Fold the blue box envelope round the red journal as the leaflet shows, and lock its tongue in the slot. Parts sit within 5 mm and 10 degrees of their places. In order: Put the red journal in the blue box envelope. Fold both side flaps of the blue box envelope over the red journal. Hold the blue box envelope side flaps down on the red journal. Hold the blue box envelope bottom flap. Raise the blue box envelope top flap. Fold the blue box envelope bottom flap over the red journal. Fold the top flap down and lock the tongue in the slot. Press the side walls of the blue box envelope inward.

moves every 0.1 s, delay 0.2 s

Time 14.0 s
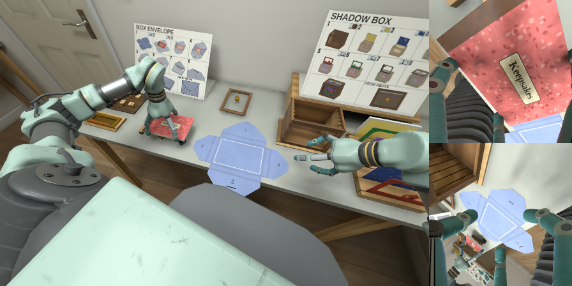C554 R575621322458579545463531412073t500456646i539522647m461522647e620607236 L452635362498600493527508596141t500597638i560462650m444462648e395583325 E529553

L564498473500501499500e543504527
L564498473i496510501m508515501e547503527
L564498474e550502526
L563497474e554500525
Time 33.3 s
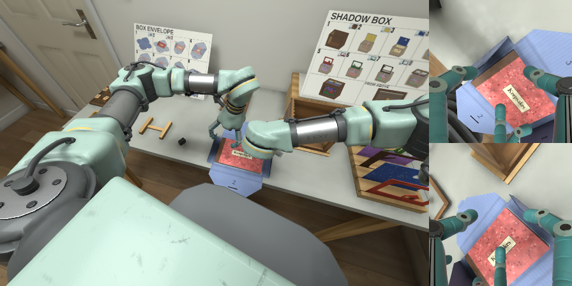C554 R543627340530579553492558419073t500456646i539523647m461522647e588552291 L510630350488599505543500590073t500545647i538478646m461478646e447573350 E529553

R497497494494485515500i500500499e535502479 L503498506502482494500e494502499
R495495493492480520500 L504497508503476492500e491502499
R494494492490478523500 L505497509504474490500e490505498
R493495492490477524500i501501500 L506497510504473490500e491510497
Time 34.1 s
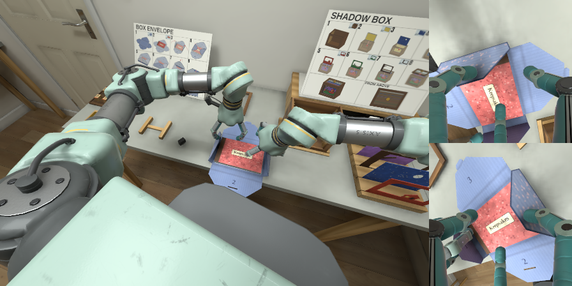C554 R538626336483590541505542410073t500456646i539523646m461522647e607556279 L512629355499600508502492600074t500545647i539477646m461478646e443576349 E529553

R487502494491478524500 L512505508504473491500e501508498
R486506494491477523500 L513508508504474490500e502505499
R485511494492479522500 L513513508504476491500e504509498
R485518494494484517500 L513520506503482493500e507510498
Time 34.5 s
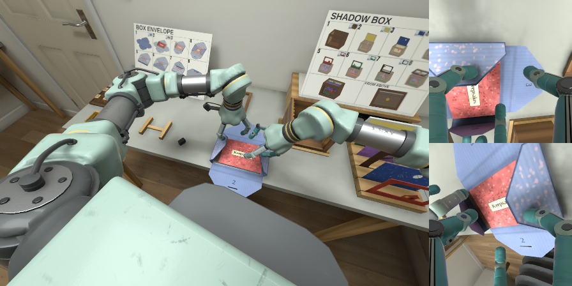C554 R534627334452585523518535408073t500456646i539523646m461522647e613566273 L516631359506599513471489595074t500545647i540477646m461478646e442578349 E529553

R486521494 L513523504502489496500e510508499
R490517495499496505500 L509517502e509507499
L505509500e506503500
hold
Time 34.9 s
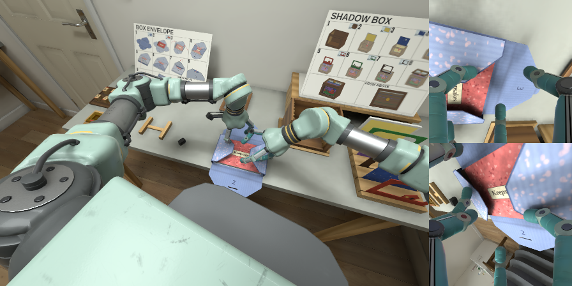C554 R529633332436576508527532409073t500456646i539523646m461522647e611576272 L520637361510598518452489587074t500545647i539477646m461478646e444581348 E529553

hold
hold
L501498500500501500500t500501499m499500500
L506498502499509501500t500509499i508495500m492495500
L511497503498518502500t500512500i510494500m489494500
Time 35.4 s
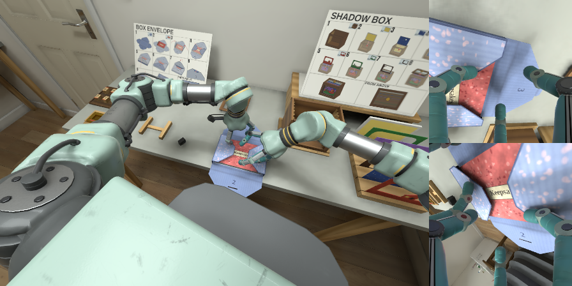C554 R528634331435575508527533410073t500456646i539523646m461522647e610578272 L521639361511598518452489587074t500545647i539478646m461478646e445581348 E529553

L513498499498525503500
L512500495498528503500i505497500m495497500
L511501491498529503500
L509501490498529503500
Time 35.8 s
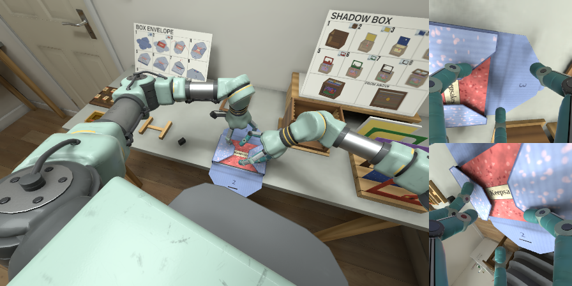C554 R528634331435576508527533410073t500456646i539523646m461522647e610578272 L524638362511598515465490593094t500556647i547473647m452473647e447580349 E529553

L509501489498530503500
L508501490497529503500
L509502490497527504500
L508503492497523506500
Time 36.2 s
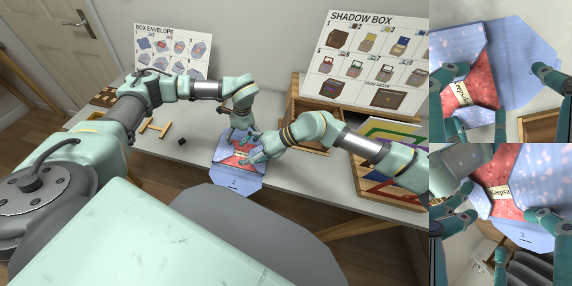C554 R528634331435576508527533410073t500456646i539523646m461522647e610578272 L527639359512599508498492600098t500557647i549472647m451471647e450578349 E529553

R500499498500499500500 L506507494497516509500
R500497497 L504509496497509510500
R502490491500495499500 L502508498498504508500
R503482484500493499500 L501505498
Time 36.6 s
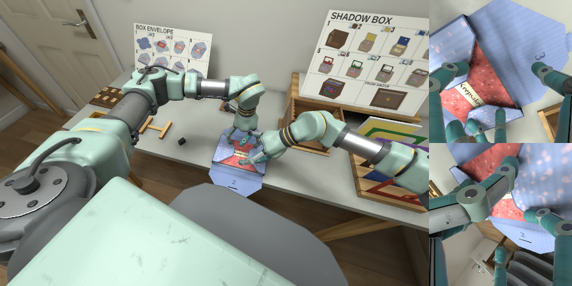C554 R528634331435576508527533410073t500456646i539523646m461522647e610578272 L530641356507600502525496597098t500557647i549471647m451471647e455576350 E529553

R502480476500498498500 L500502499
R498483471499506499500
R496487469500515499500
R493490468500520500500
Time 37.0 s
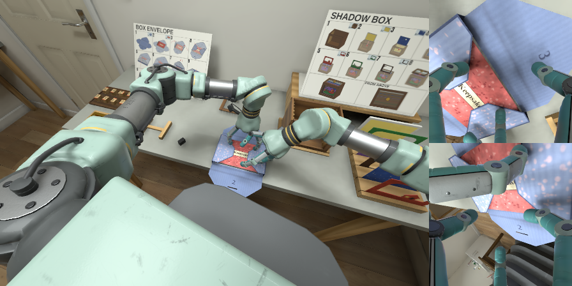C554 R528630327435576504532533411073t500456646i539523646m461522647e612575271 L530643356500600500529500596098t500557647i550471646m451472646e460575350 E529553

R492491467500522500500
R491493466499523500500
R489496464499521500500
R486500462499518499500
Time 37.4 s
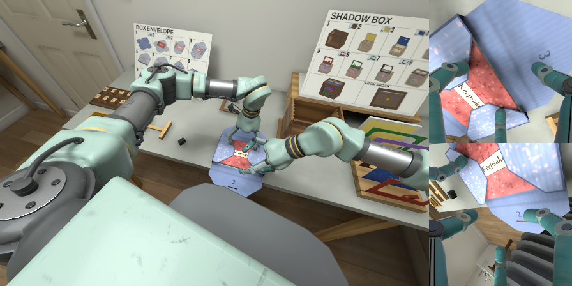C554 R527627318438577517515532407073t500456646i539523646m461522647e618574265 L530643356500600500529500596098t500557647i550471646m451472646e460575350 E529553

R482508457499513498500
R479515455498508496500 Lm499499501
R483514465
R490508479
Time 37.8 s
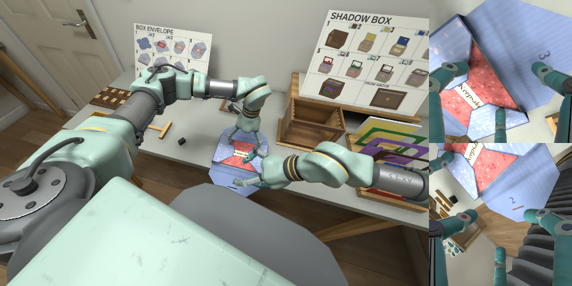C554 R523627307444578528496532405073t500456646i539523646m461522647e620577261 L530643356500600500529500596098t500557647i550471646m451472646e460575350 E529553

Lm499499500
Lm499499500
hold
Li500500501
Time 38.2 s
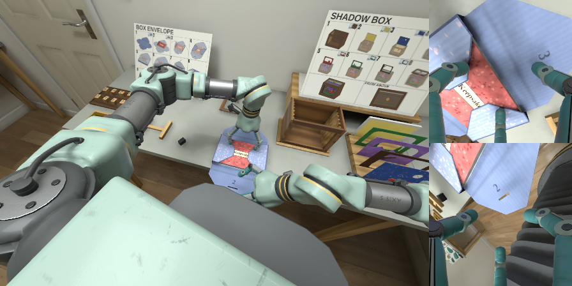C554 R520631298447580529493530405073t500456646i539523646m461522647e618582262 L530643356500600500529500596098t500557647i550471646m451471647e460575350 E529553

hold
hold
R499500499 Lm498499500
hold
hold
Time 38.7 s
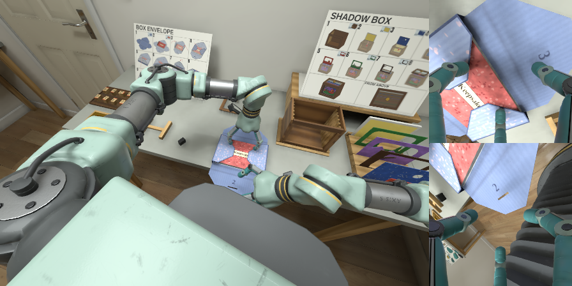C554 R519631298447580529494530405073t500456646i539523646m461522647e618582262 L530643356500600500529500596098t500557647i550471647m451471647e461575350 E529553

hold
R499499499
R500502499
R503516499502500504500 Li500500499
R506532499504500507500e509528470
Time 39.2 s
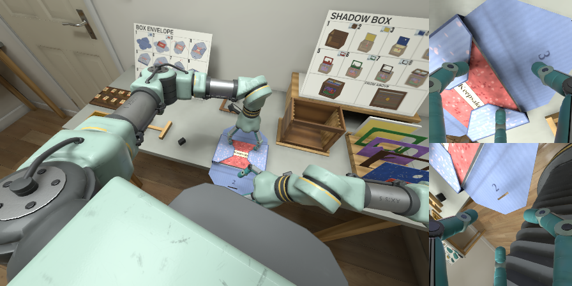C554 R519631298447580529494530405073t500456646i539523646m461522647e618582262 L530643356500600500529500596098t500557647i550471647m450471647e461575350 E529553

R508541501505500509500
R507539504505500509500 Lm500499500
R504528511504500507500
R501516515
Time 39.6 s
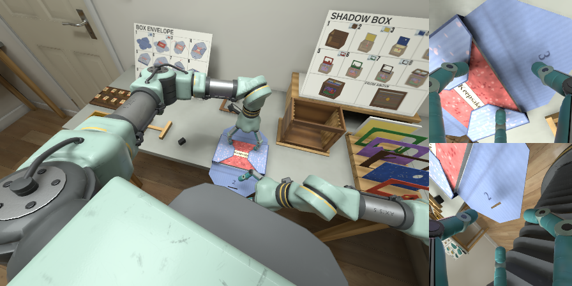C554 R521641299442575531492533406073t500456646i539523646m461522647e620589255 L530643356500600500529500596099t500557647i550471646m450471647e460575350 E529553

R499501516 Li500501501
R498489514500500499500
R498476511499499497500
R499467509499497496500e501467523
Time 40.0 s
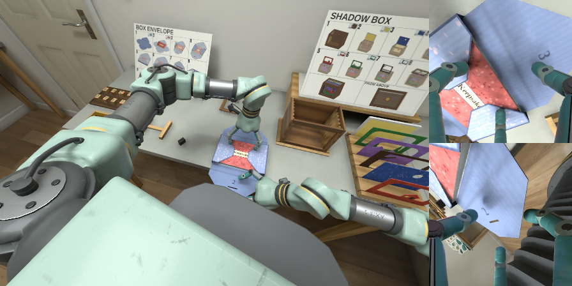C554 R521646303438571533490535407073t500456646i539523646m461522647e620594251 L530643356500600500529500596099t500557647i550471646m450471646e460575350 E529553

R500461511499493497500
R502460515499489498500
R505462522499487499500
R507466528500486499500
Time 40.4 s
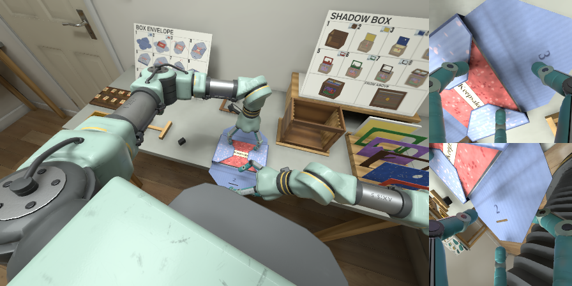C554 R521636307439574530495534406074t500456646i539523646m461522647e620586258 L530643356500600500529500596099t500557647i550471647m450471646e461575350 E529553

R509472534500487500500i500498500
R510478538500489500500 Lm500499500
R511487540500493501500
R511495539
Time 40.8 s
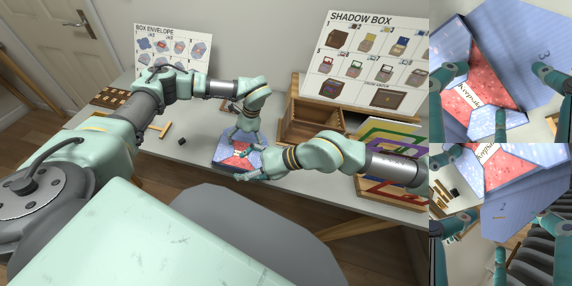C554 R524626316437575520510533406074t500456646i539523646m461522647e619572264 L530643356500600500529500596099t500557647i550471647m450471646e461575350 E529553

R508500527i499499500
R504500515
hold
hold
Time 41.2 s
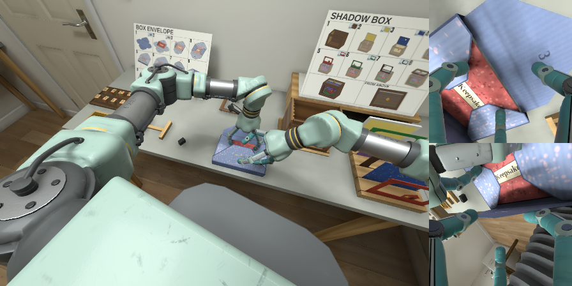C554 R527625327435574517514533407073t500456646i539523646m461522647e616570269 L530643356500600500529500596099t500557647i550471647m450471646e461575350 E529553

Ri501498500
Li499500500
R502503501501499500500t500508500i493495500m507496500
R507510504501497500500t500512500i490493500m510494500
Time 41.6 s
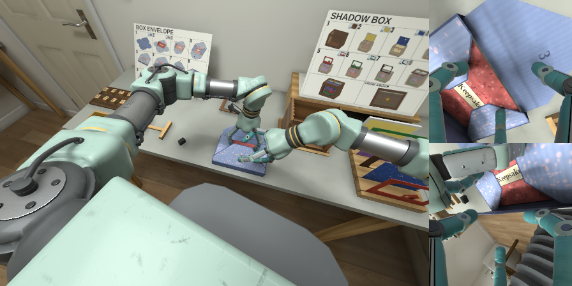C554 R527625328435574517514533407073t500456646i538523646m461522647e616570269 L530643356500600500529500596099t500557647i550471647m450471646e461575350 E529553

R513518505500496500500t500512500i490493500m510494500
R517524504t500512500i490493500m511494500 Lm501500501
R518527501t500511500i490494500m511494500
R517528498t500511500i491494500m511494500
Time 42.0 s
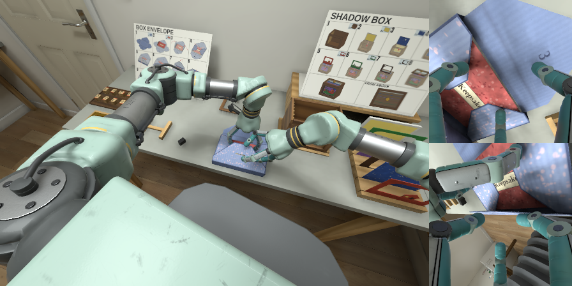C554 R530628329435574515516533407049t500468646i527516646m471517647e616572269 L530643356500600500529500596099t500557647i550471647m450471646e461575350 E529553

R514523497t500511500i490494500m511494500 L499499499
R511517497t500504500i499499500m503498499 L499496499
R509511497t500507497i491495496m510494495 L500492501
R508508497t500516492i481489488m521488487 L501490505
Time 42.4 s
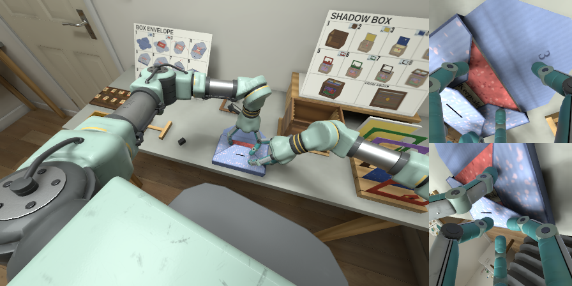C554 R535637329434574514517533407020t500482646i515509646m483510647e616577266 L530643356500600500529500596098t500557647i550471647m450471647e460575350 E529553

R506505497t500524486i472484479m530483479 L502489508
R504503498t500520488i477487482m524486482 L503490509m500500499
R502502498t500514492i482490487m519490487 L502492508
Rt500508496i489494493m512494493
